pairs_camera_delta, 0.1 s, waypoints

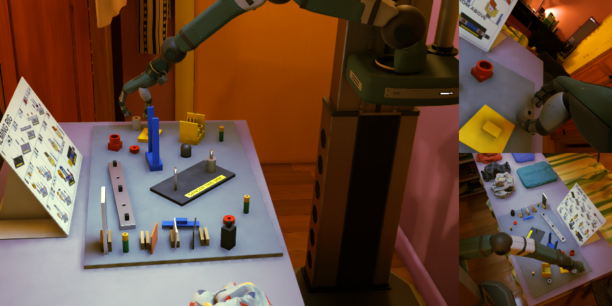R -280 -118 1988, -3 89 46, -98 -13 17, 39, tips 15 20 124, 21 74 125, 4 74 126. Base. Camera 885, 4 -89 -46

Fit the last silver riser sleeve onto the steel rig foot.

position x=-1 y=+14 z=+7 rotation rx=-0.1 ry=-0.1 rz=+0.0 grip=-1 thumb thumb_x=+0 thumb_y=+0 thumb_z=+0 index index_x=+0 index_y=+1 index_z=+0 middle middle_x=+0 middle_y=+0 middle_z=+0 | base forward=+0 left=+0 turn_left=+0.1
